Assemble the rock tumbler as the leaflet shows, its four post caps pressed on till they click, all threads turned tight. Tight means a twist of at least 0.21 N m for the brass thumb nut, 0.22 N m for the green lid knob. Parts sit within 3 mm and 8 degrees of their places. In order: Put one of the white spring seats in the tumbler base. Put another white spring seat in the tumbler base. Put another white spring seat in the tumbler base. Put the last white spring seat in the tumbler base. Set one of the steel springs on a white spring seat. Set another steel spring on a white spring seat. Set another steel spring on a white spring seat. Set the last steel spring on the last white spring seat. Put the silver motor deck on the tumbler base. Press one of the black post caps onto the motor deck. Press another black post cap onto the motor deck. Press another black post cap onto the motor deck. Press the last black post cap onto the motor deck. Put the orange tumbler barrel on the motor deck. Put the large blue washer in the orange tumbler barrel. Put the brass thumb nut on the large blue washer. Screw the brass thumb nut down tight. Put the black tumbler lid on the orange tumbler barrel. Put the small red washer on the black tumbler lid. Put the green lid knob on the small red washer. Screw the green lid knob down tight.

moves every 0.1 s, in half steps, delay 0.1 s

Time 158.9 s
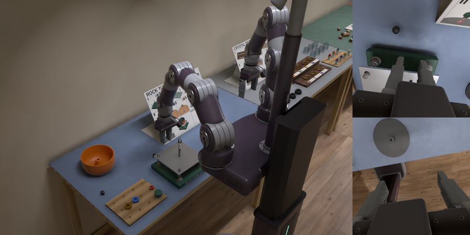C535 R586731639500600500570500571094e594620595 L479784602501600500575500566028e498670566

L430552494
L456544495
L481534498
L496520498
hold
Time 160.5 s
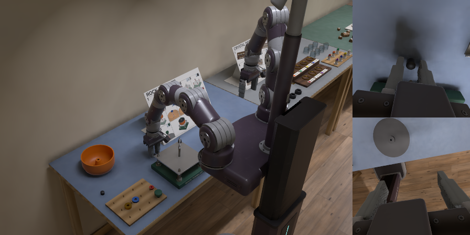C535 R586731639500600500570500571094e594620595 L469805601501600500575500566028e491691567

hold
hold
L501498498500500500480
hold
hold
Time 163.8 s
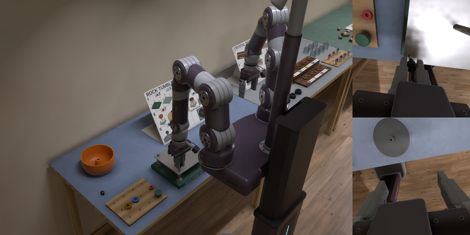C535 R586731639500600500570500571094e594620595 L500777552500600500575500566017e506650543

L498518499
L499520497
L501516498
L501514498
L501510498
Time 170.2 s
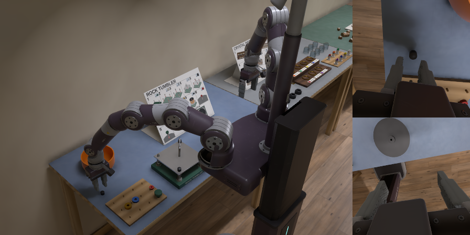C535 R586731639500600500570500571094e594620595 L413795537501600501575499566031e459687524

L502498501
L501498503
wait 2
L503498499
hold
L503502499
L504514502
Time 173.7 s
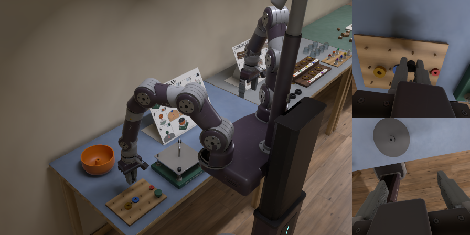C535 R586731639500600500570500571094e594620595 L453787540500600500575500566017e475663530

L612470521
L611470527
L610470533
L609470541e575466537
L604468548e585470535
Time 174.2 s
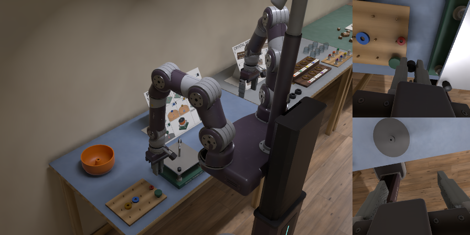C535 R586731639500600500570500571094e594620595 L479780547500600500575500566017e488654537

L601468553e586472533
L598468560e586476533
L594470563
L593470565
L593470565
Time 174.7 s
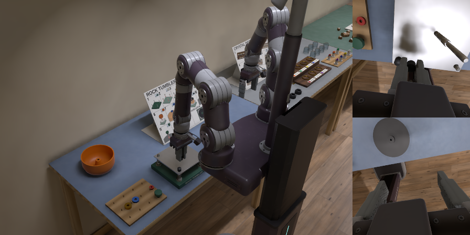C535 R586731639500600500570500571094e594620595 L507771563500600500575501566017e514646548

L590474563
L583484558
L563510545
L543534531
L522542515501500498500
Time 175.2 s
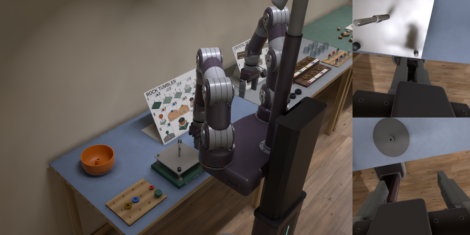C535 R587731639500600500570500571094e594620595 L525770576500600499575500566017e526645553

L508534506
L500520500
L499506497
hold
hold
hold
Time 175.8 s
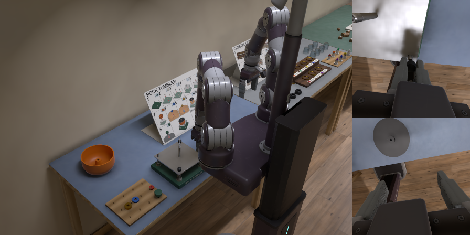C535 R587731639500600500570500571094e594620595 L526776577500600500575500566017e528651558

hold
L499500497
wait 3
L500508496
L500518496
L500520496
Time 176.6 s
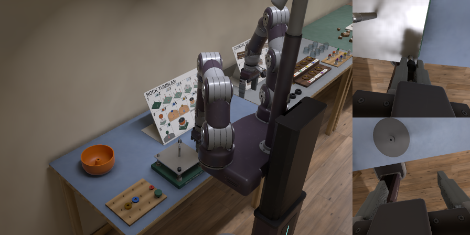C535 R587731639500600500570500571094e594620595 L526778577500600500575500566017e528653559

L500518496
L499514497
L499510497
L501504498
L501502498
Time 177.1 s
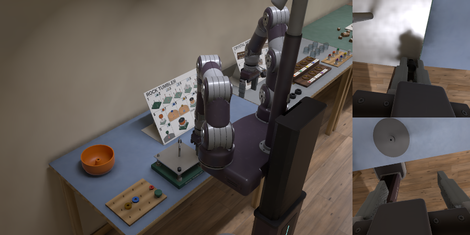C535 R586731639500600500570500571094e594620595 L526782577500600500575500566017e527656561

hold
hold
L499502497
L499506497
L499510497
L501514498
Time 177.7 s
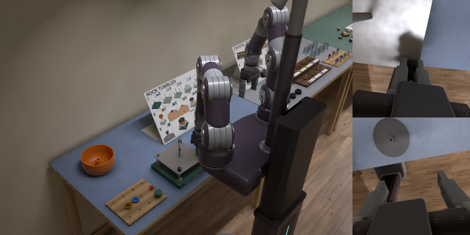C535 R587731639500600500570500571094e594620595 L526782577500600500575500566017e527657561

L501518498
L501520498
hold
hold
L501516498
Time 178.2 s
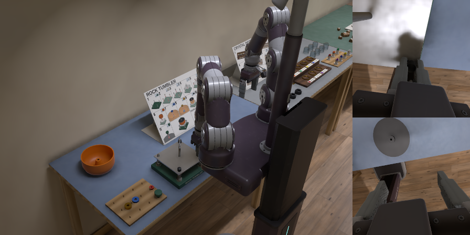C535 R587731638500600500570500571094e594620595 L526783577500600500575500566017e527657561

L501512498
L499508497
L499502497
L499498497
L501496498
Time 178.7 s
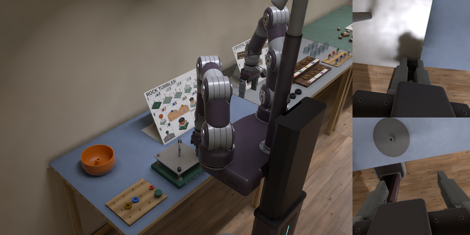C535 R587731639500600500570500571094e594620595 L526783577500600500575500566017e527657561

hold
L501496498500500500511
hold
hold
hold
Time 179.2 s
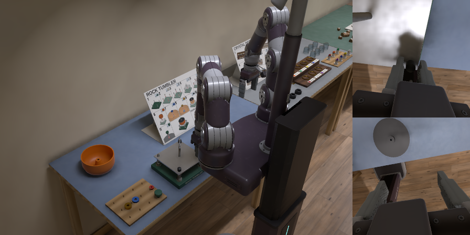C535 R586731639500600500570500571094e594620595 L526782577500600500575500566028e528656561

hold
hold
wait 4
L500488496
L497476497
L495466502
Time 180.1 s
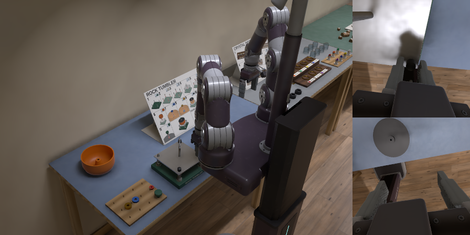C535 R586731639500600500570500571094e594620595 L526780576500600500575500566028e527654560

L490462508500500500503
L476472524
L458488542
L441496556
L428496561
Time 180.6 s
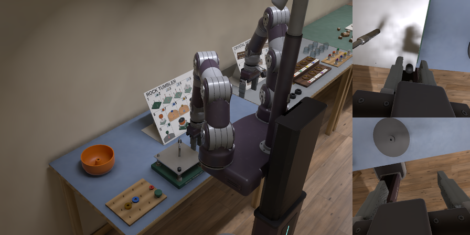C535 R587731639500600500570500571094e594620595 L520775583501600499575500566031e524651559

L416494549
L408494528
L405496496
L405496472
L415496461
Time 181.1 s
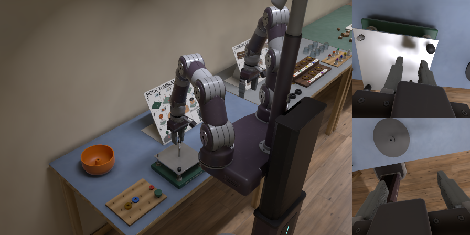C535 R586731639500600500570500571094e594620595 L494774590501600500575499566031e508655559

L426496459
L449498468
L468498479
L485498489
hold
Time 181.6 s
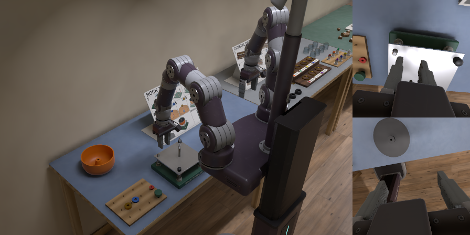C535 R586731639500600500570500571094e594620595 L482773584501600500575499566031e500655555

hold
hold
hold
hold
B507502500
B518505500
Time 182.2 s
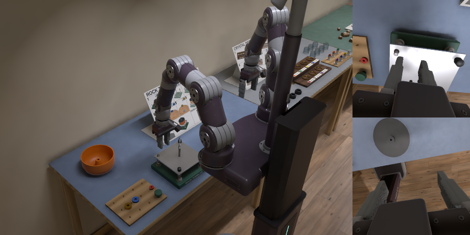C535 R586731639500600500570500571094e594620596 L482773584500600500575500566031e499655555

B531509500
B542512500
B552514500
B557515500
B559516500
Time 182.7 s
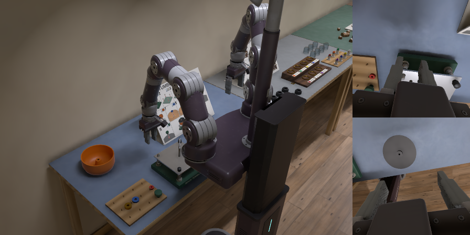C535 R568731649500600500570500571094e578620604 L463773594501600500575500566031e484655564

B559517500
L502498496 B554515500
B546513500
B538510500
B526507500
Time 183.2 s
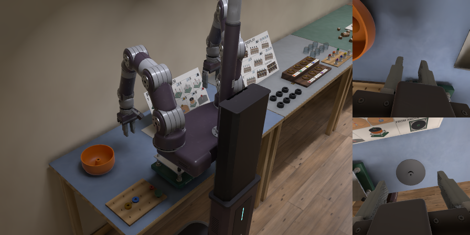C535 R540731664500600500570500571094e549620620 L435774609501600500575500566031e454654580

B513504500
hold
hold
hold
hold
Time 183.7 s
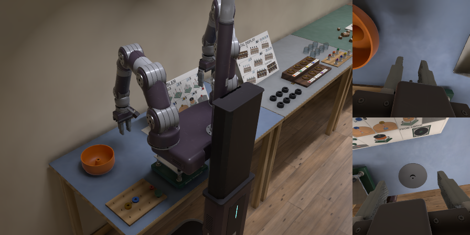C535 R538731665500600500570500571094e546620622 L434773610500600500575500566031e451654582

hold
hold
hold
hold
hold
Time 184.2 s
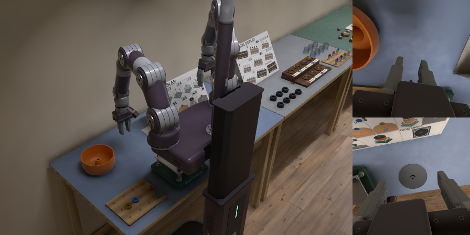C535 R537731666500600500570500571094e545620622 L433774611501600500575500566031e451655582

hold
L489502499
L477508503
L458514505
L439522507
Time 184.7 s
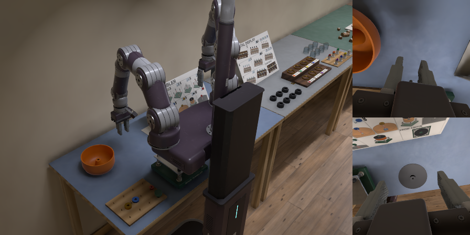C535 R537731666500600500570500571094e545620622 L428775612501600500575500566031e448657582

L422526511
L411530512
L406532514
L406534514
L408532513
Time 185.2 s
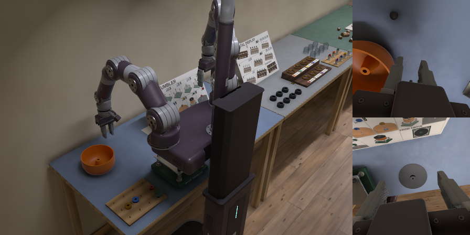C535 R537731666500600500570500571094e546620622 L406784615502600500575499566031e435672583

L413532513
L427534510
L447536506
L472532503
L491524500
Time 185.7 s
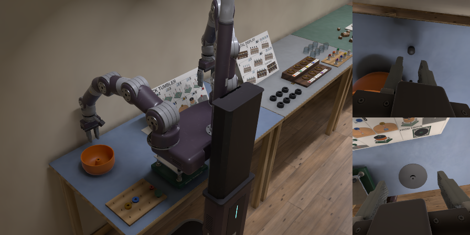C535 R537731666500600500570500571094e546620622 L389793618502600500575499566031e427689583

L498512499
hold
hold
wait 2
L502498501
hold
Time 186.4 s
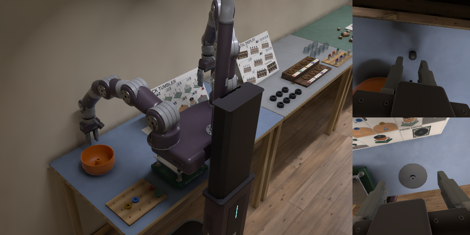C535 R537731666500600500570500571094e546620622 L389795618501600500575499566031e427691583

hold
hold
L503510499
L504522500
L504536500
L502544501
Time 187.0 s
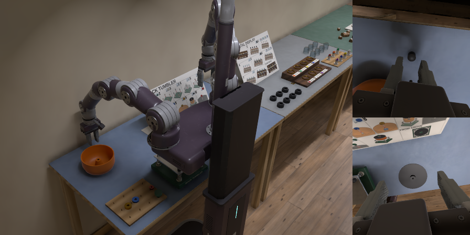C535 R537731666500600500570500571094e546620622 L389798618501600500575499566031e427693583

L501538498
L501524498
L501510498
hold
hold
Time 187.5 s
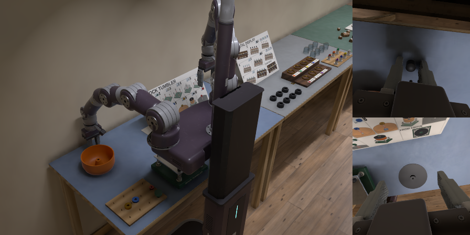C535 R537731666500600500570500571094e546620622 L389806619501600500575499566031e427701583

L501498498500500500477
hold
hold
hold
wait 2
L503486497
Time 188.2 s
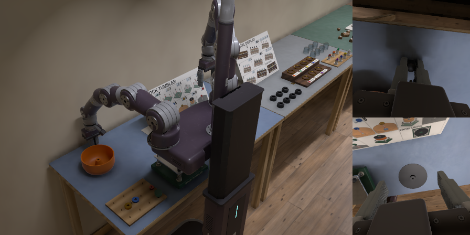C535 R537731666500600500570500571094e546620622 L389806619501600500575499566017e427701583

L510474498
L528466493
L551466486
L575462482
L590458477
